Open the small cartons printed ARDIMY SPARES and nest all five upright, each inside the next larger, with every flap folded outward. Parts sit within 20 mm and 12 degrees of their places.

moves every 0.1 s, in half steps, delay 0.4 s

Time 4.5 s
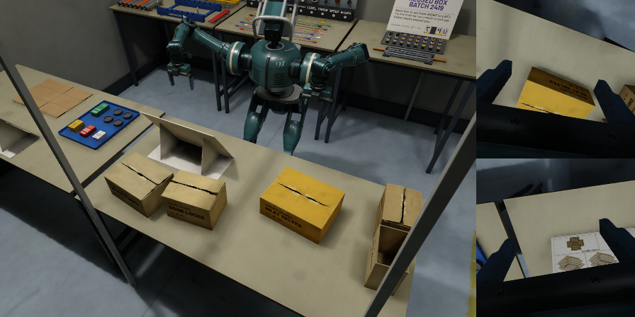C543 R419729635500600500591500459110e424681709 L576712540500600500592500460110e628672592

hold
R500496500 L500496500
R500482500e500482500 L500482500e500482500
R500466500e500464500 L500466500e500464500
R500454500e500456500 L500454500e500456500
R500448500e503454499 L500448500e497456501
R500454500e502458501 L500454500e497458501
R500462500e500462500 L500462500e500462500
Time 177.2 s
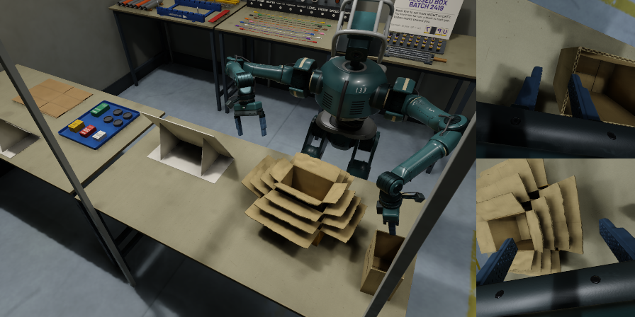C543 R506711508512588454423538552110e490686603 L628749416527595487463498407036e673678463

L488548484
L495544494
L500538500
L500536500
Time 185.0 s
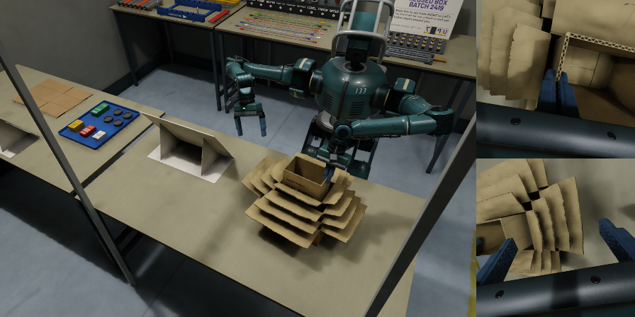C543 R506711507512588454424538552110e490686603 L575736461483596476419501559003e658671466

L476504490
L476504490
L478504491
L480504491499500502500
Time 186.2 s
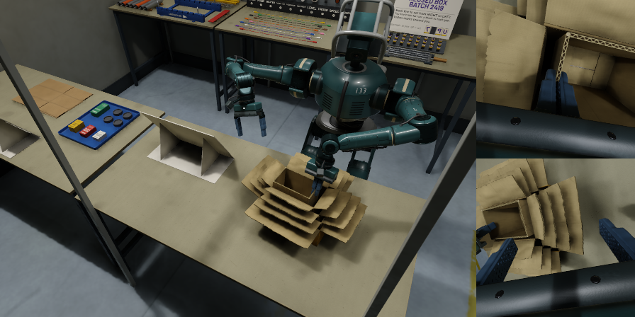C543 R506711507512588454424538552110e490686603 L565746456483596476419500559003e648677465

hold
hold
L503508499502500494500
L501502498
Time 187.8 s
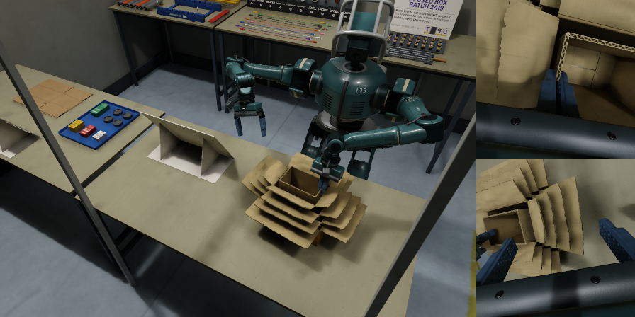C543 R506711507512588454424538552110e490686603 L572747459485596478420501560003e653676464

L500510500501500498513
L501504498499500497500
L503484499
L501460498501500498540
L500438500500500500540
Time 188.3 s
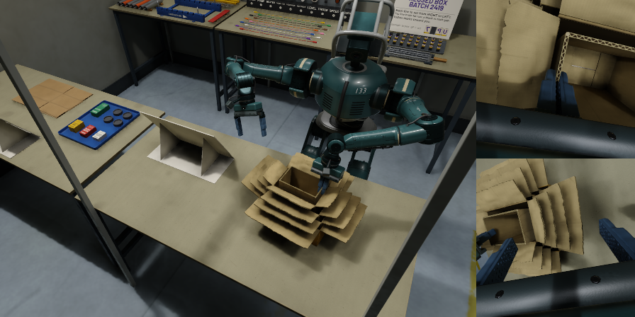C543 R506711507512588454423538552110e490686603 L572747459485596478420501560003e653677464

L500424500500500500540
L500416500500500500536e506458514
L501418498
L500432500
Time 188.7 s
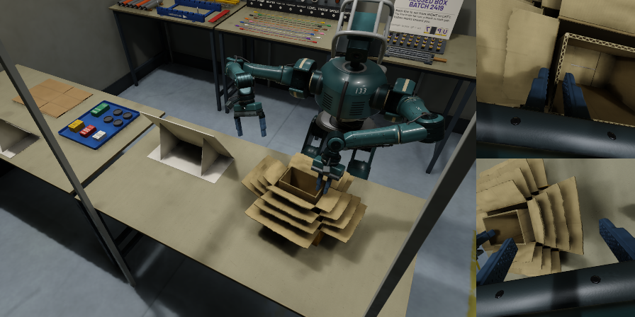C543 R506711507512588454424538552110e490686603 L572743459486597478420502560025e653675465

L500452500
L498476499
hold
L500500500
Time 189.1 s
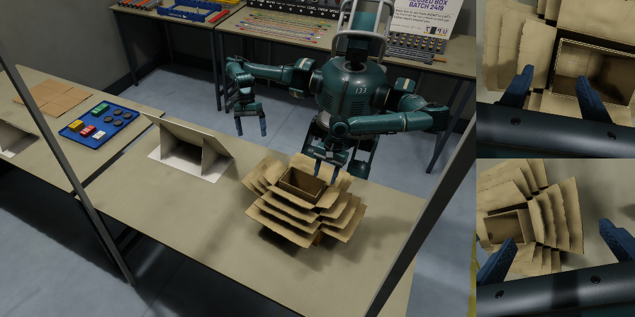C543 R506711507512588454423538552110e490686603 L572726459486596478420502559061e655667468

hold
hold
hold
hold
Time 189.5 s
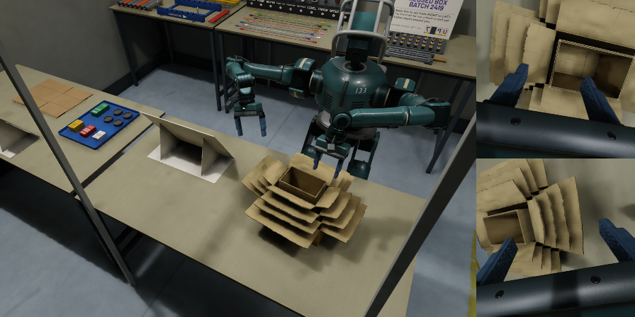C543 R506711507512588454424538552110e490686603 L572719459486596478420502559070e655664469

hold
hold
hold
hold
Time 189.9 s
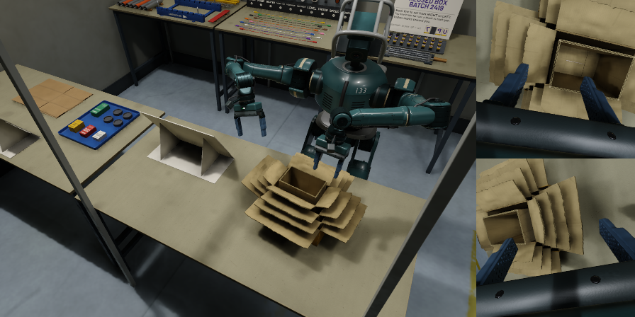C543 R506711507512588454424538552110e490686603 L572719459486596478420502559070e655664469

hold
hold
hold
hold
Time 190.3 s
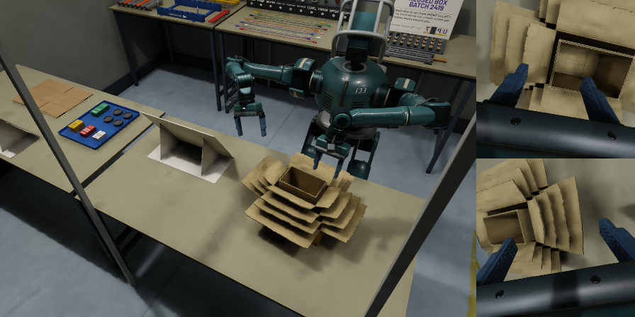C543 R506711507512588454424538552110e490686603 L572719459486596478420502559070e655664469

done
